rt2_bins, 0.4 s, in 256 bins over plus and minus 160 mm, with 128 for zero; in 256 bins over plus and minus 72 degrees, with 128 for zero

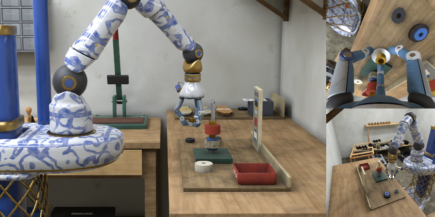R 471 165 111, 0 0 -100, 100 4 0, 41, tips 0 -27 146, 25 14 146, -25 14 146. Base. Camera 338 -1628 457, 2 99 -16, 100 -2 0

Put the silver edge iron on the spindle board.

0 127 130 75 128 128 128 209 128 128 128 128 128 128 128 128 128 128 128 128
